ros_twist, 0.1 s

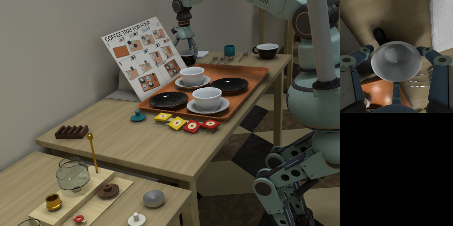R 607 -231 812, 0 -1 -100, -77 -64 1, 101, tips 0 -63 147, 47 27 146, -49 29 147. Base. Camera -246 1337 1305, 49 -77 -41, -86 -49 -11

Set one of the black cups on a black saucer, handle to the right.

twist: {linear: {x: 0.000, y: 0.000, z: 0.000}, angular: {x: 0.00, y: 0.00, z: 0.00}}
gripper: {position: 0.093}
thumb: {thumb_x: 0.000, thumb_y: 0.064, thumb_z: 0.001}
index: {index_x: -0.036, index_y: -0.025, index_z: 0.000}
middle: {middle_x: 0.000, middle_y: 0.000, middle_z: 0.000}
cmd_vel: {linear: {x: 0.000, y: 0.000}, angular: {z: 0.00}}
